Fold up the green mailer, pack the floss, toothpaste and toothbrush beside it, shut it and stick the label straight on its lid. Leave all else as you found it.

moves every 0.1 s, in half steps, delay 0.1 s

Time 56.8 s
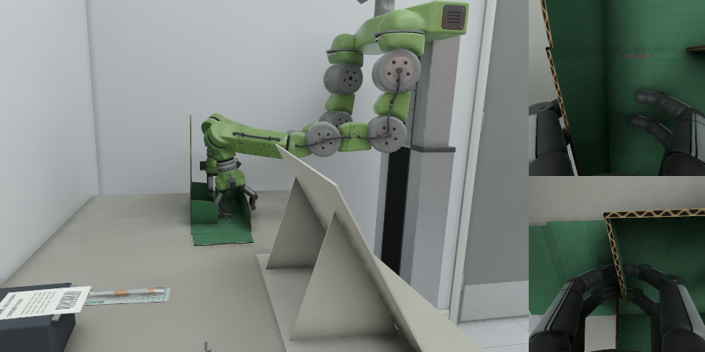C511 R459588582498600500517500402000t518501640i518514639m482507636r482494636e531541605 L482590541523597502404523485041t519529628i518472631m482472630r482525629e543529527

R509540507501502496500 L514538504505502483500
R510538516501506496500t500498500 L509536509505506483500
R510538528503512496500t500497499 L501536518505512483500
R510536540503516496500t501496499 L494534527504516484500
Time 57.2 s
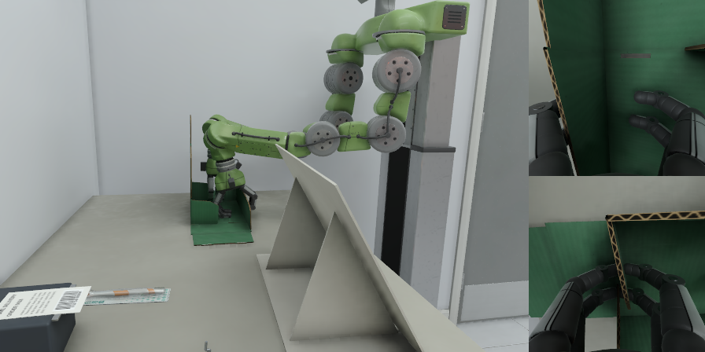C511 R459589583498600499515499401000t518501639i518515639m482508636r482494636e532542605 L481590541523597502404523487040t519527628i518471631m482472630r482524629e541528528

R509534548503518496500t501497498 L489534533504520485500
R507532548501518496500t501501497 L487534534504520485500i500503499
R506532539501514496500t501506495 L489534529504518485500
R504530529503508496500 L495534519502514484500
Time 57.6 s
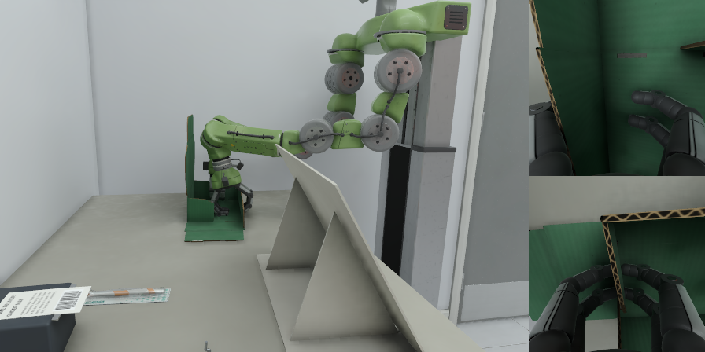C511 R461590590498600499503499400000t519497637i518512637m482508637r482495636e534544609 L478590546524597499403524497040t519525628i518468632m482470631r482524629e536526531

R503530517503504494500
R503530509 L505534505
Rt498508501
Rt497511500 L508534503
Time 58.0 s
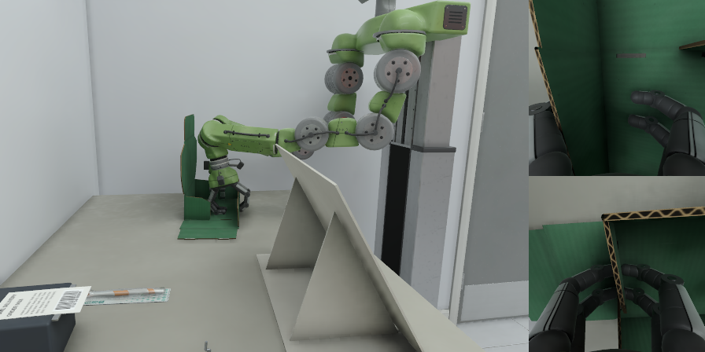C511 R461590592499600499501499400000t519497636i518512637m482508637r482495636e534544609 L476590547524597498403524500040t519524627i518468632m482469631r482524629e535525532

Rt497511500
Rt498514496 L508534503
Rt499513494
Rt500511493
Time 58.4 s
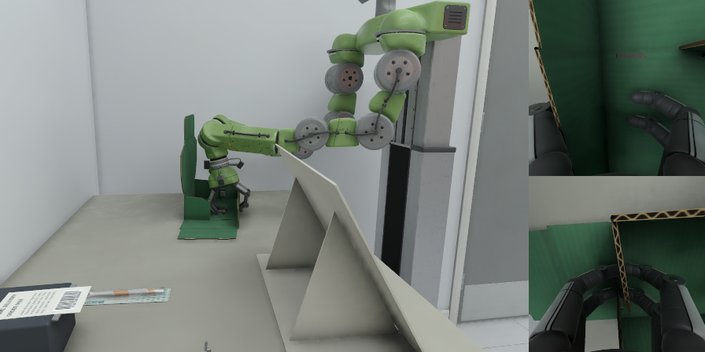C511 R461590593499600499501499400000t517502638i518515638m482509637r482495637e534543609 L476590547524597498403524500041t519524627i518468632m482469631r482524629e535525532

hold
R502534498 Lm500503499
R504536499502502498500 L508534501t500504503i500504499m500502499r500505502
R504538499 L508530501t500505503i500503499m500501499r500506502
R504540499 L510524500504502486500t500506503
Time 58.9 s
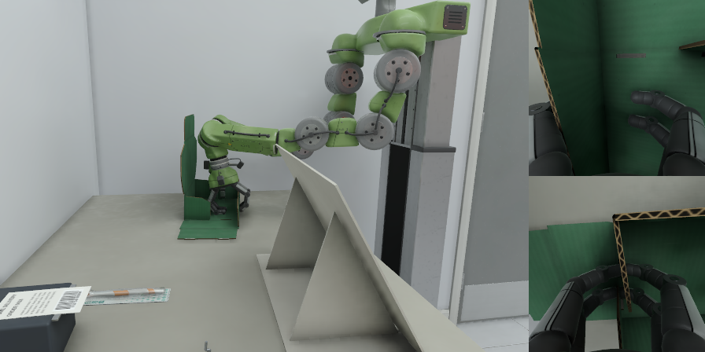C511 R461590593499600499501499400000t518503638i518516638m482508637r482494637e534543609 L476590547524597498403524500041t519524628i518468632m482469631r482524629e535525532

L514506500504498488500t500506503r500507502
L516482500504494490500t500506503i500503498m500501500r500507502
Rt502497500 L512448498502492498500t499504502i500501499
R506538501t502496499 L505416491500494510500t499501501r500501501
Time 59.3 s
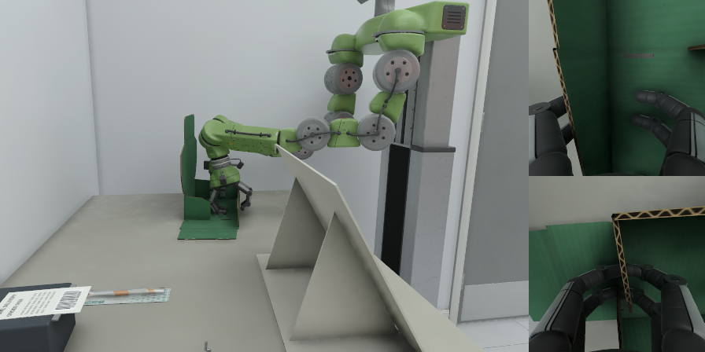C511 R461590593499600499501499400000t518503637i518516637m482508637r482494636e534544609 L479589547526596500404526498044t519530631i518470631m482470630r482530631e537525531

Rt502495499 L502416484500488514500t500499500r500499500
Rt501499498 L497430479502476512500t500498499
Rt500505496 L491456478503460505500r500498499
Rt499510495 L487476478504448499500e497488479
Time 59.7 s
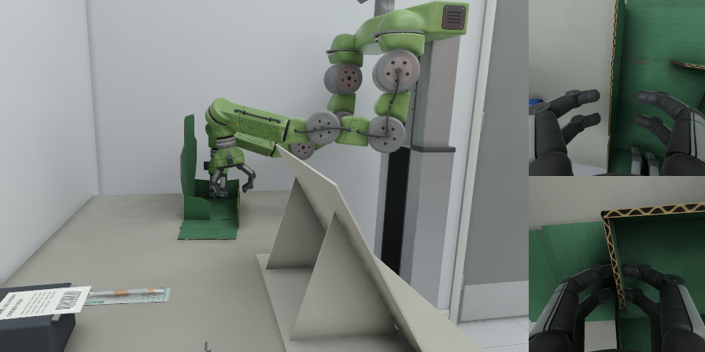C511 R461590592499600499500499400000t519497635i518512636m482507636r482493636e535544609 L479573544517599503402517488044t518531631i518471630m482470631r482531631e543520529

L488494476507440493500r500499500e493492479
L488498476507440493500e493502477
Re504512501 L490502476507440491500e495514477
L490500476507440493500e499510478
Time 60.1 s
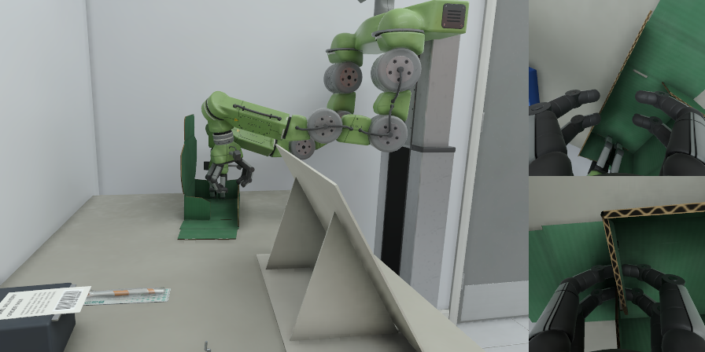C511 R461590592498600499500499400000t519499635i518512636m482507636r482493636e535544609 L477569539516598515417521448044t518530631i518471630m482470631r482530631e542520523

L490502476507440493500
L490502476507440493500
L490502476507440493500
L489502478507440493500
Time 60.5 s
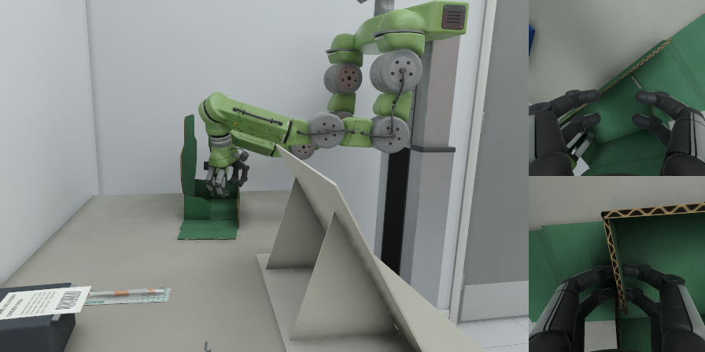C511 R461590592499600499500499400000t519499635i518512636m482507636r482493636e535543609 L475569534512596525444528422044t518530631i518471630m482470631r482530631e543522520

L492502476509440493500
L490502470509440493500
L495508455513446492500
L498514437517456493500
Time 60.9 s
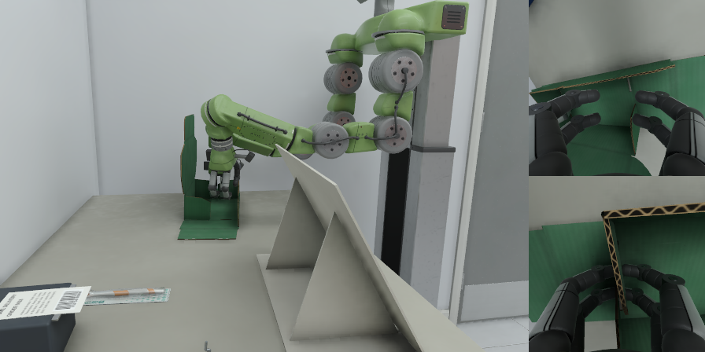C511 R461590592499600499500499400000t519499635i518512636m482507636r482493636e535543609 L473569529504594535482535408044t518530631i518471630m482470631r482530631e545529515

L503516430519472495500
L506516432518488499500
L521514453513498496500
L538508478507500493500
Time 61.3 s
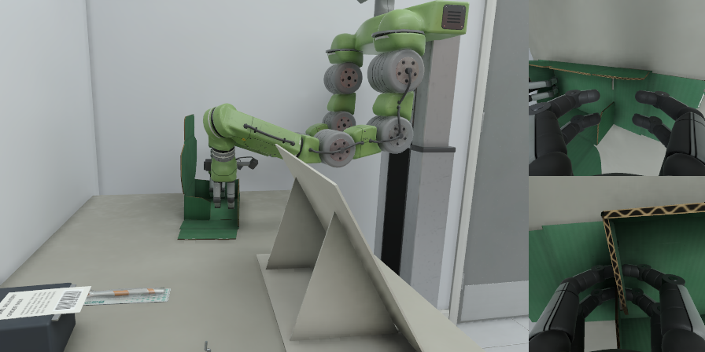C511 R461590592499600499500499400000t519499635i518512636m482507636r482493636e535543609 L474572514498588548504548413044t518530631i518471630m482470631r482530631e547533507

L559502499502500488500
Re506514501 L576500508500500484500e550472514
L571500509500502484500
L551502508500502488500
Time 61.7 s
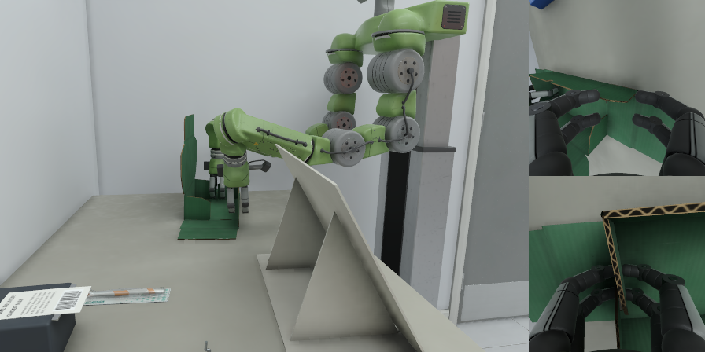C511 R461590592499600499500499400000t519499635i518512636m482507636r482493636e535544609 L488572513505586550509550414044t518530631i518471630m482470631r482530631e556529508

L527504506499502492500
hold
hold
hold
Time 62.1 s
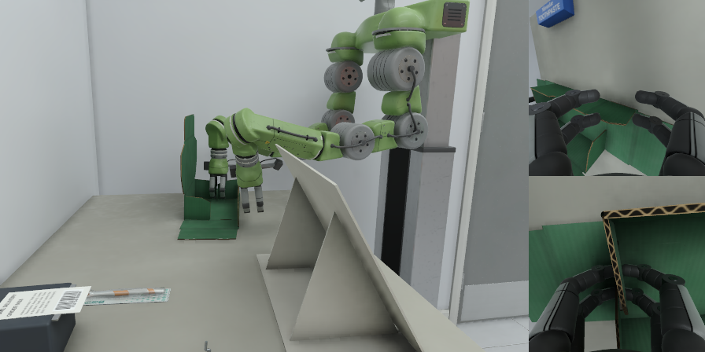C511 R461590592498600499500499400000t519499635i518512636m482507636r482493636e535544609 L493572514509586550510549414044t518530631i518471630m482470631r482530631e559528509

hold
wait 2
L495500503
hold
L497502504
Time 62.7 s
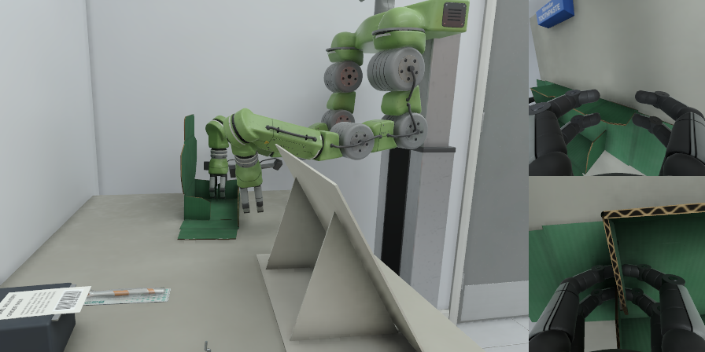C511 R461590592498600499500499400000t519499635i518512636m482507636r482493636e535544609 L493572514510586550510549414044t518530631i518471630m482470631r482530631e558528509

hold
hold
R507538505 L494508527506498499500
L490514551512496498500
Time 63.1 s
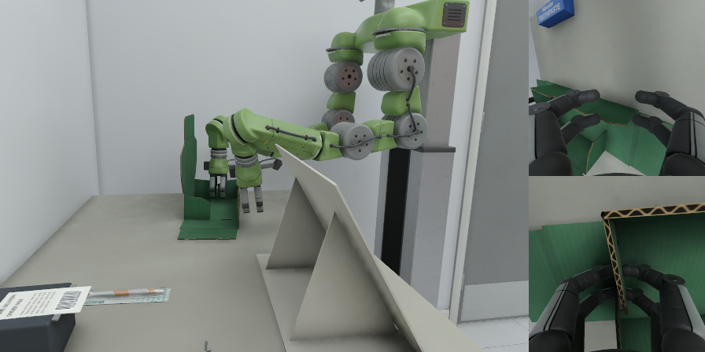C511 R461590592498600499500499400000t519499635i518512636m482507636r482493636e535544609 L493572515509586550510550414044t518530631i518471630m482470631r482530631e558529510

R509540505 L486516552514496498500
L478510535510498502500
L465506515505500507500
L452504499502500512500
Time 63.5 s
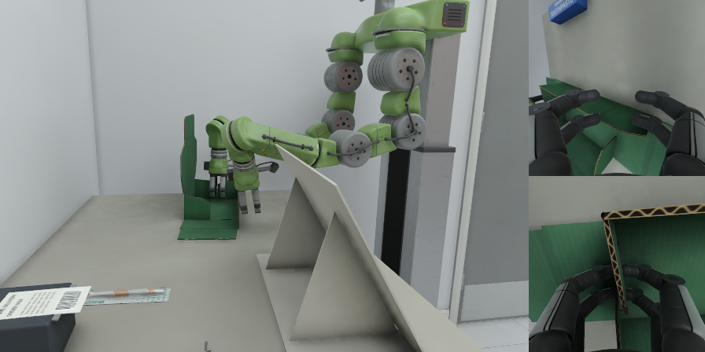C511 R461590592498600499500499400000t518499635i518512635m482507636r482493636e535544609 L490574524509581557511556418044t518530631i518471630m482470631r482530631e556534510

L444504497500498516500e475512492
Re506508501 L443504505500498516500
L444502520498500512500
L446500532498500510500
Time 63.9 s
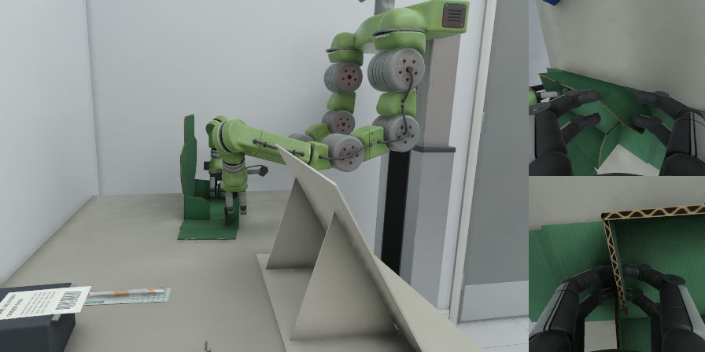C511 R461590592498600499500499400000t518499635i518512635m482507636r482493636e535543609 L479575524500582558506558418044t518530631i518471630m482470631r482530631e550536509

L453502543
L460502552
Re508510501 L470502560e481514519
Re508508501 L482500566e486528522
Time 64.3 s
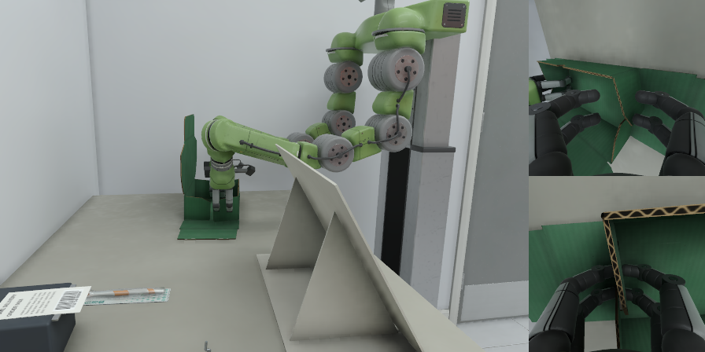C511 R461591592498600499500499400000t518499635i518512635m482507636r482493636e535543609 L471575531498582557504557418044t518530631i518471630m482470631r482530631e546536511

L494500568
L504500567t500499500
L513500559t500498500
L521502548
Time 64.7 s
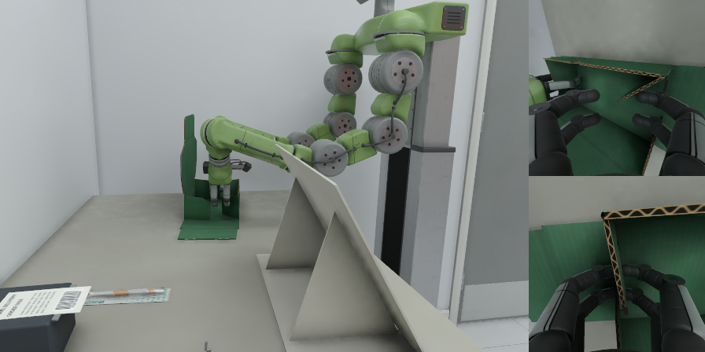C511 R461591592498600499500499400000t518499635i518512635m482507636r482493636e535543609 L469575545498582557504557418044t518531631i518471630m482470631r482530631e545541516

L522502530
L520502515
L511502506
Lt501499500
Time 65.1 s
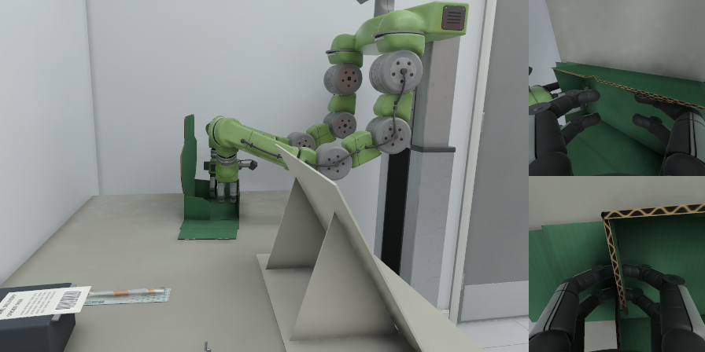C511 R461591592498600499500499400000t518499635i518512635m482507636r482493636e535543609 L473575551497582557504557418043t518530631i518471630m482470631r482530631e549544519

L499502496
L494502487
L483502463
L475502437t500501500
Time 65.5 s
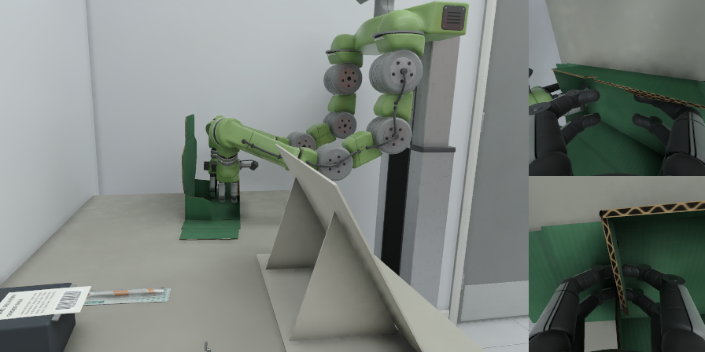C511 R461591592498600499500499400000t518499635i518512635m482507636r482493636e535543609 L473575550498582557504557418042t519529631i518471630m482470631r482530631e549544518

L481500416
L491502403498500500500
L492506394488500498500
L487510389480500499500t499500500
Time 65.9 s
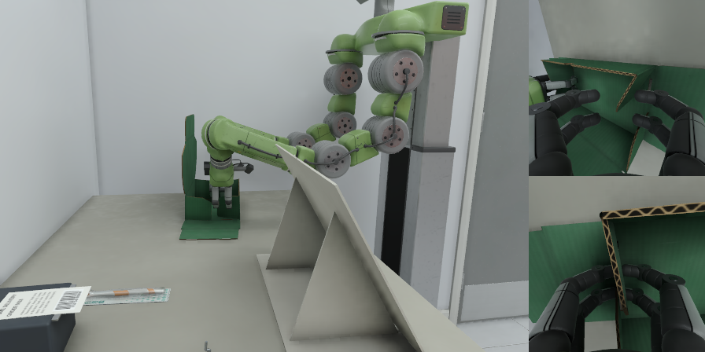C511 R461591592498600499500499400000t518499635i518512635m482507636r482493636e535543609 L470575531498582557504557418043t519529631i518471630m482470631r482530631e544539510

L481510388474500498500
L479512387470500497500
L477510387468500499500
L478510391470500499500
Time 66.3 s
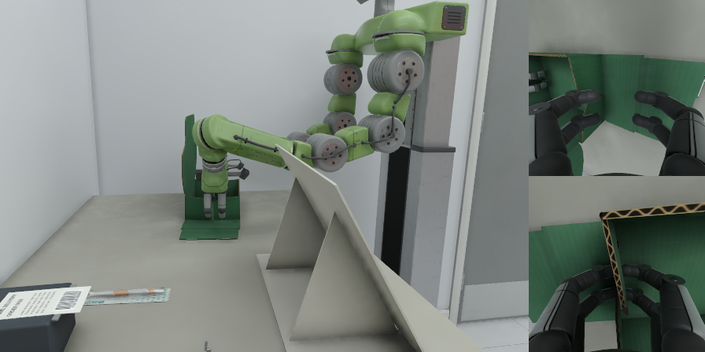C511 R461591592498600499500499400000t518499635i518512635m482507636r482493636e535543609 L467577510499590544504544410043t518529631i518471630m482470631r482530631e540535505

L483508416476500498500
L488508446484500500500
L492504476
hold
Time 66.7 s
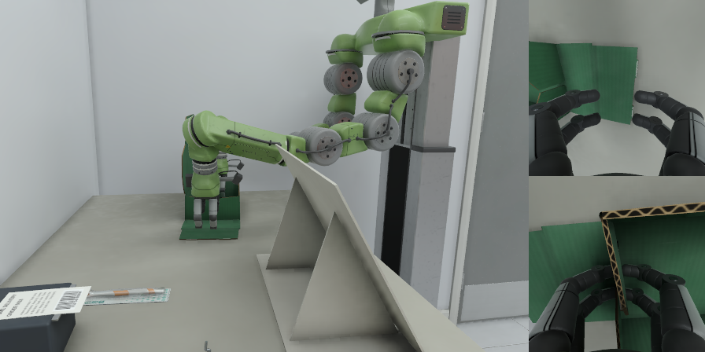C511 R461591592498600499500499400000t518499635i518512635m482507636r482493636e535543609 L464579491499596529504529404043t518529631i518471630m482470631r482530631e535530500

L498500502
hold
hold
L503526505498498500500
L505552505
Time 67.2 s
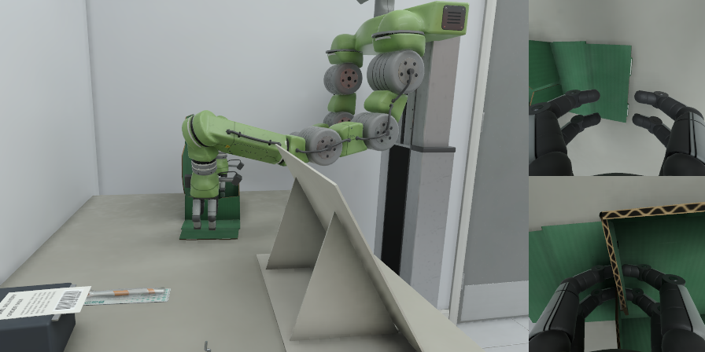C511 R461591592498600499500499400000t518499635i518512635m482507636r482493636e535543609 L464580491499596528504528404043t518529631i518471630m482470631r482530631e536531501

L505556509498498500500
L498538510
L498524512
L498514512
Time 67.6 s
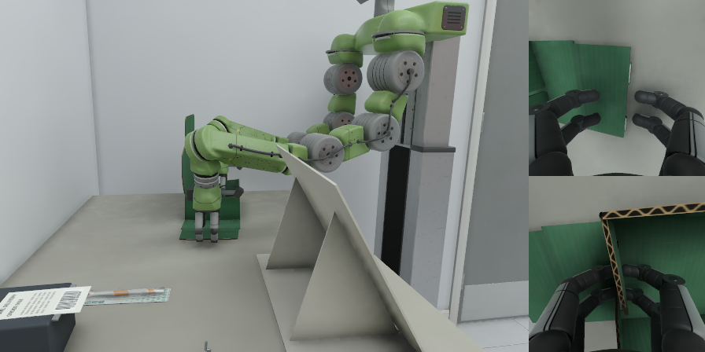C511 R461591592498600499500499400000t518499635i518512635m482507636r482493636e535543609 L465589492498596527506527404043t518529631i518471630m482470631r482530631e538536502

L498508514
L500506516
L499506518
L500506516t501500500
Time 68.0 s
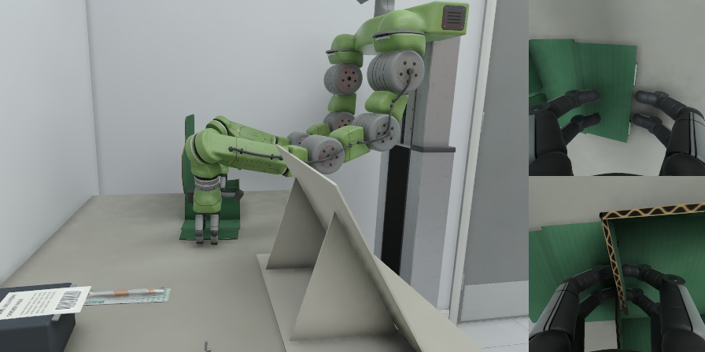C511 R461591592498600499500499400000t518499635i518512635m482507636r482493636e535543609 L465590494498597526505526404043t518530631i518471630m482470631r482530631e538536503

L498504514
L498502512
L500496512t500500501i500501500m500501499r500498499
L500488512t500496499i500505499m500506498r500493498
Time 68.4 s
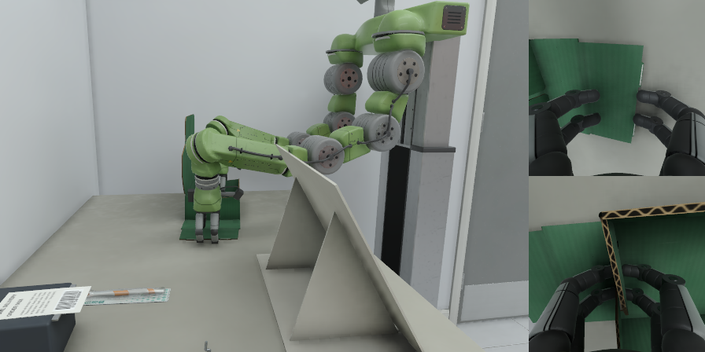C511 R461591592498600499500499400000t518499635i518512635m482507636r482493636e535543609 L464590495498597526505526404045t519532631i518471630m482470631r482531631e538536504

L498478512
L498472514i500505499m500505499r500491498
L497470520t500494498i500504498m500504499r500491497
L498472524502500498500i500503499
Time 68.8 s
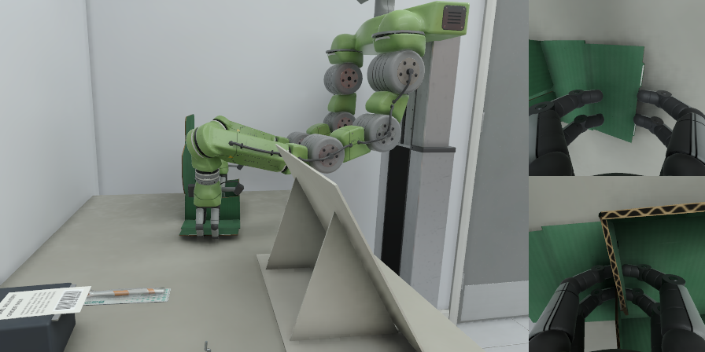C511 R461591592498600500500500400000t518499635i518512635m482507636r482493636e535543609 L465585496498597526506526404041t519533631i518476629m482476629r482531631e538535504

L498474526t500496499i500499500m500499500r500493498
L497476530i500499501m500499501
L499480534i500498501m500498501r500495500
L498482536t500498500i500498501m500497501r500496500
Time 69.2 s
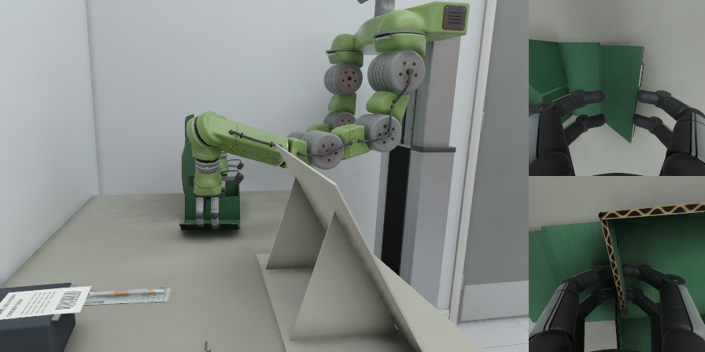C511 R461591592498600500500500400000t518499635i518512635m482507636r482493636e535543609 L464579499498597526506526404039t519532630i518476629m482476629r482530630e538533505

L498488536i500497501r500497501
L497496532
L498508514t500497500i500499500r500496500
L499520494i500501499m500501500r500495500
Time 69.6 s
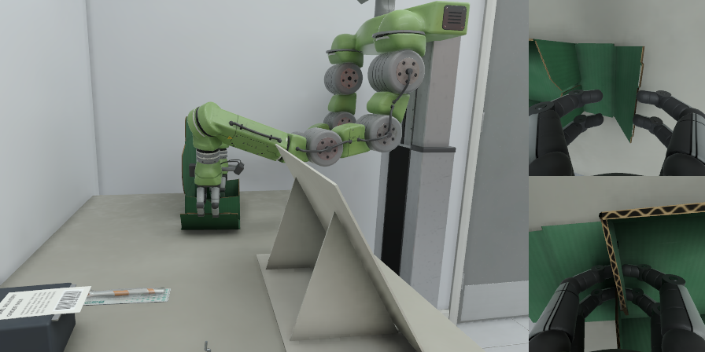C511 R461591592498600499500499400000t518499635i518512635m482507636r482493636e535543609 L464575503498597526506526404042t519532630i518474630m482474629r482530629e537532507

L501530478t500496500
L502530472i500499500m500499500r500497501
L501518470t500498501i500501501m500501500r500497501
L501510470t500500501
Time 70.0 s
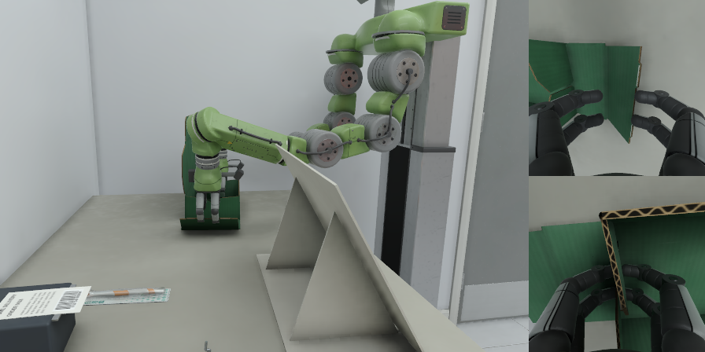C511 R461591592498600499500499400000t518499635i518512635m482507636r482493636e535543609 L464579499498596527506527404038t519529629i518474629m482475629r482528629e537533505

L500518474t500502501i500496501m500496501r500503501
L500536484
L500538490
L499528494
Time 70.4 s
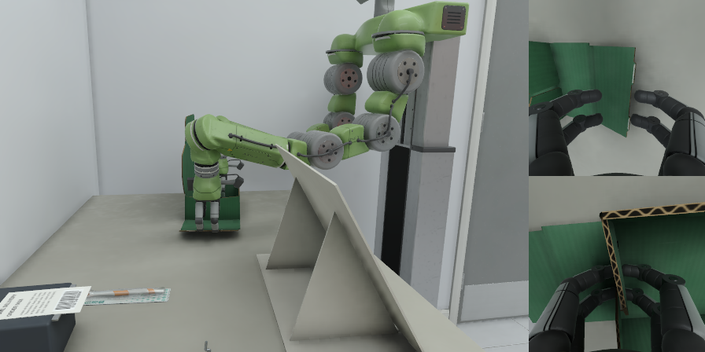C511 R461591592498600499500499400000t518499635i518512635m482507636r482493636e535543609 L465583493499596527506527404041t519529630i518472630m482472630r482528630e537533502

hold
L498504502
hold
hold
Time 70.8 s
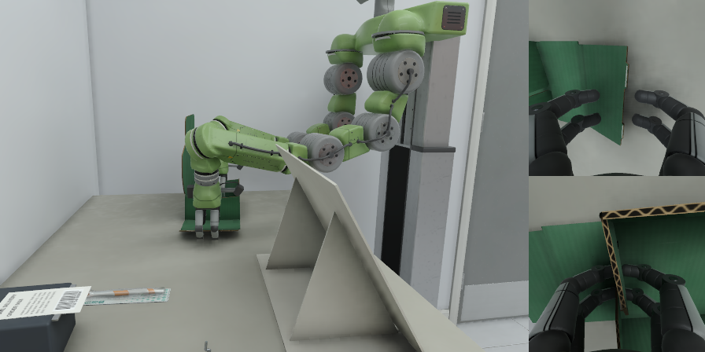C511 R461591592498600499500499400000t518499635i518512635m482507636r482493636e535543609 L465587492498596527506527404043t519530631i518470630m482471630r482529630e537535502

L499512520
L498522538
L497516548
L495496548502500500500
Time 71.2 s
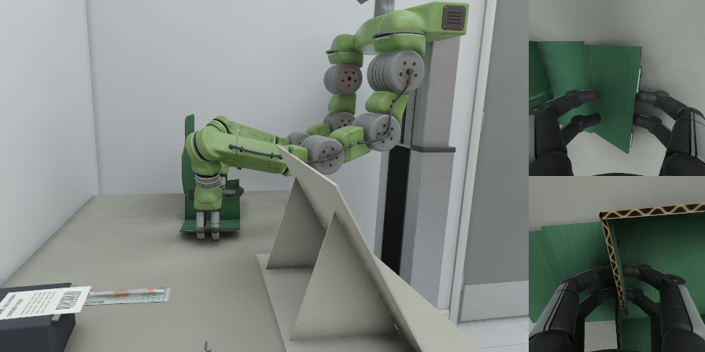C511 R461591592498600499500499400000t518499635i518512635m482507636r482493636e535543609 L465589498499596527506527404043t519530631i518470630m482471630r482529630e538537504

L495468544506500501500
L496446540508500499500
L495430546508500499500
L495424558508500499500
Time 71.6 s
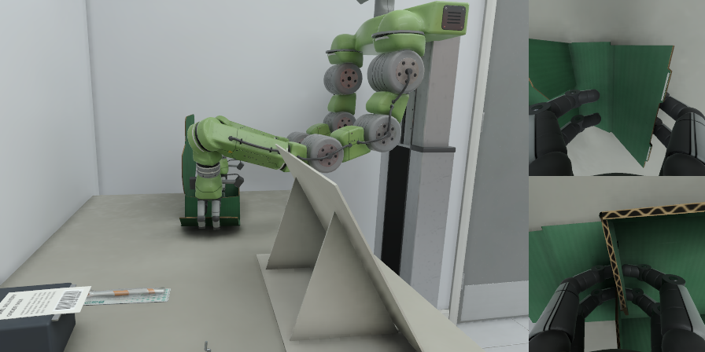C511 R461591592498600499500499400000t518499635i518512635m482507636r482493636e535543609 L464579507498595531506531405044t519530631i518470630m482470630r482530631e538535507

L495428572
L493440582t499499500
L492460590
L492476592r500499500
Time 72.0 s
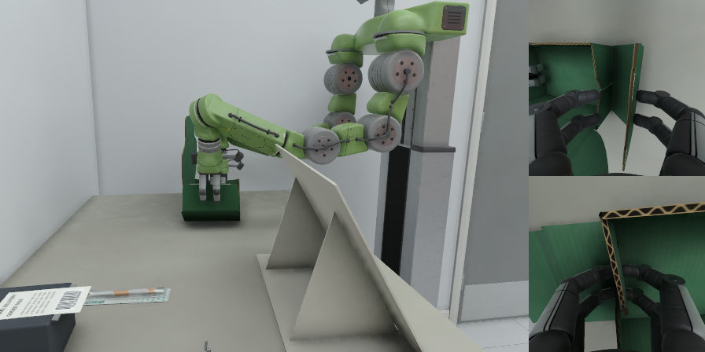C511 R461591592498600499500499400000t518499635i518512635m482507636r482493636e535543609 L463567520498594533506533406045t518531631i518470630m482470630r482530631e537531511

L494486578t500498500
L495488558502500500500
L497480522504500501500t500498500
L498466486504500501500
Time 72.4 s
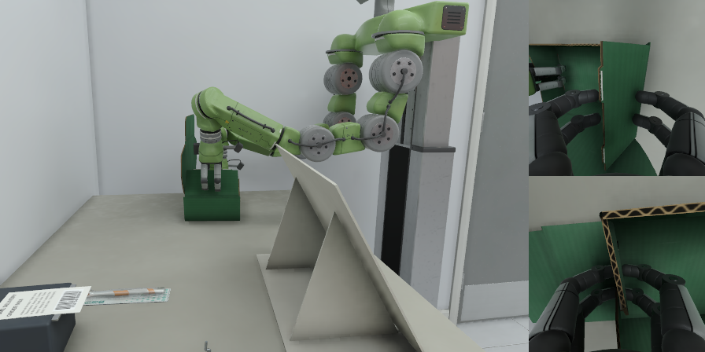C511 R461591592498600499500499400000t518499635i518512635m482507636r482493636e535543609 L463563534498594534506534406044t518530631i518470630m482470630r482530631e536530517

Re506516501 L500454447504500501500e500454472
Re506518501 L502452421504500501500e504440462
L504464397504500499500
L506482384t501500500
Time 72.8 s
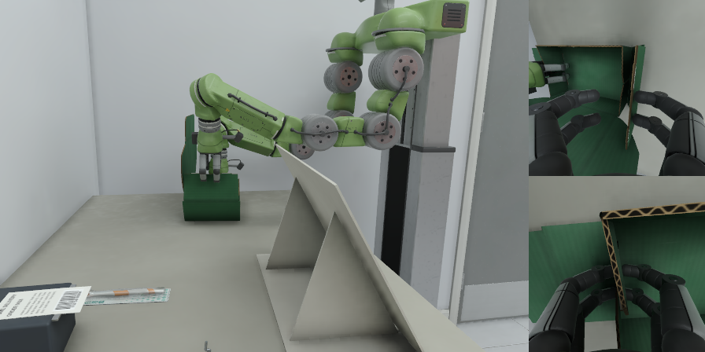C511 R461591592498600499500499400000t518499635i518512635m482507636r482493636e535543609 L463554522498593536505537407042t518529631i518470630m482470630r482530631e536522513

L505500379498500500500
L504510385494500501500t500501500
L503514415492500499500
L502512448
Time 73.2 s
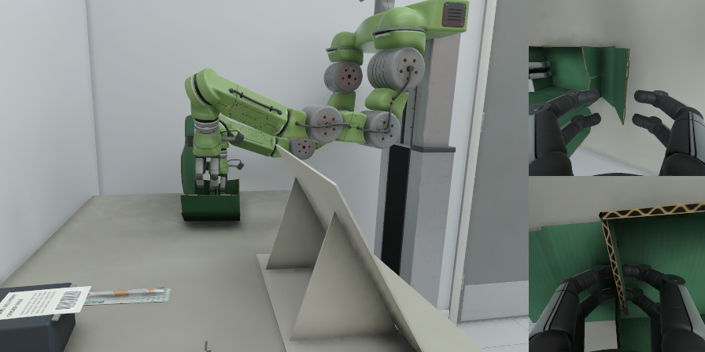C511 R461591592498600499500499400000t518499635i518512635m482507636r482493636e535544609 L465555496498594535505535407043t518529631i518470630m482470630r482530631e535516501

L499508478
hold
hold
hold
